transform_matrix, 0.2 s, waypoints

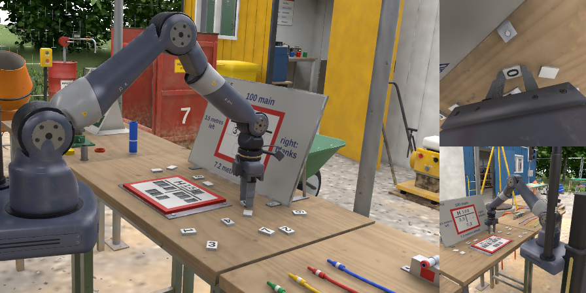R 598 105 17, 0 0 -100, -4 -100 0, 37. Base. Camera 70 -1060 486, 34 91 -24, 94 -34 6
matrix: 0.999 -0.041 0.002 0.598 -0.041 -0.999 -0.001 0.105 0.002 0.000 -1.000 0.017; gripper: 0.037
base: 0.000 0.000 0.000

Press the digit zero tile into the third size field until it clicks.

matrix: 0.999 -0.034 -0.003 0.598 -0.034 -0.999 0.004 0.105 -0.003 -0.004 -1.000 0.017; gripper: 0.000
base: 0.000 0.001 0.000
